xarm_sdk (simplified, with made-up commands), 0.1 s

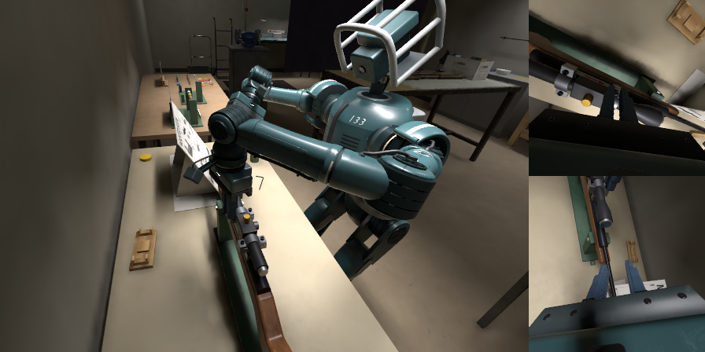R 448 -64 297, 51 51 -69, 81 -2 59, 30. L 523 187 236, 1 0 -100, 23 -97 1, 10. Base. Camera 622 625 629, -31 -77 -55, -94 33 7
right.set_servo_cartesian([447.7, -64.1, 296.6, 139.3, -25.1, 108.7])
right.set_gripper_position(232)
left.set_servo_cartesian([522.7, 187.0, 235.7, 179.7, -0.4, 13.2])
left.set_gripper_position(74)
base.move(0.0, 0.0, 0.0)

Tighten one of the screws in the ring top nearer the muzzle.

right.set_servo_cartesian([447.7, -64.3, 296.8, 139.3, -25.1, 108.7])
left.set_servo_cartesian([522.9, 185.5, 235.7, 179.6, -0.2, 6.7])
left.set_gripper_position(3)
base.move(0.0, 0.1, 0.0)
